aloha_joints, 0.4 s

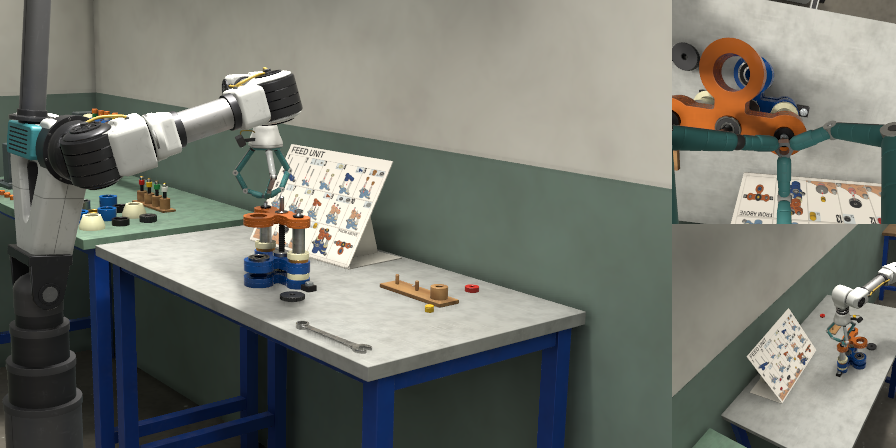R joints 111 13 -96 90 105 -87 6, 603 60 170, 0 0 -100, 34 94 0, 14, tips 0 -13 165, 12 7 166, -11 7 166. Torso joints 282. Base. Camera -710 -2015 644, 58 79 -21, 81 -59 1
[1.943, 0.231, -1.684, 1.577, 1.833, -1.525, 0.103, 0.08, 0.000, -0.013, 0.165, 0.012, 0.007, 0.166, -0.011, 0.007, 0.166, 0.282, 0.000, 0.000, 0.000]

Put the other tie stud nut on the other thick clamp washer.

[1.944, 0.233, -1.696, 1.589, 1.831, -1.509, 0.108, 0.00, 0.000, -0.011, 0.164, 0.009, 0.005, 0.164, -0.009, 0.005, 0.164, 0.280, 0.000, 0.000, 0.000]
